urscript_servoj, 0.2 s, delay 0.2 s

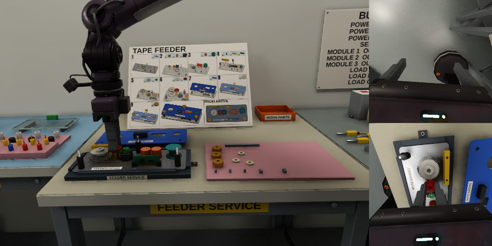R joints 61 12 -88 52 -69 -19 87, 526 -74 59, 0 0 -100, 64 -77 0, 19. L joints 74 59 -94 85 -72 -7 115, 486 356 158, 0 0 -100, 0 -100 0, 110. Torso joints 945. Base. Camera -14 278 307, 63 -71 -31, -76 -65 -4
servoj([1.0722, 0.2033, -1.5348, 0.9158, -1.2037, -0.3391, 1.5169]) # right
rq_move(212) # right
servoj([1.2841, 1.0214, -1.6322, 1.4789, -1.2489, -0.1200, 2.0134]) # left
rq_move(0) # left
set_torso([0.945])
set_base([0.000, 0.000, 0.0000])

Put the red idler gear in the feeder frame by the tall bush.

servoj([1.0632, 0.1930, -1.5402, 0.8938, -1.1877, -0.3377, 1.5034]) # right
rq_move(255) # right
servoj([1.2841, 1.0221, -1.6321, 1.4798, -1.2488, -0.1201, 2.0136]) # left
set_base([0.000, 0.000, -0.0001])
